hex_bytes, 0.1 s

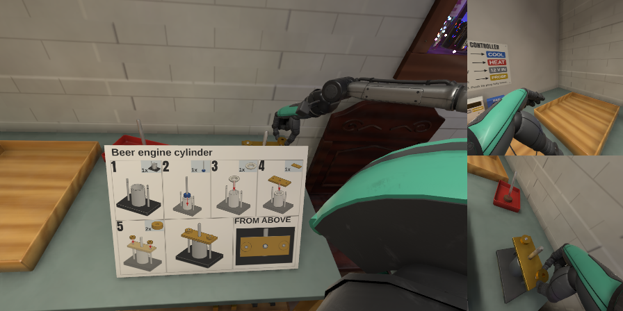R 174 397 543, 1 100 -1, -65 1 76, 12, tips 15 29 124, 15 65 125, 7 45 62, -10 43 56, -22 42 51. L -479 351 85, -9 67 73, 87 41 -27, 96, tips 15 12 123, 21 -106 124, 4 -106 125, -13 -107 122, -28 -104 102. Base. Head -41 37. Camera 555, 4 66 75, 100 -6 0

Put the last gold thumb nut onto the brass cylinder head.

7FF80181D800800800FFF800800800800800800800800800800800800800800800800800800800800800000800800800800800800800800800800800800800800800800800800800800
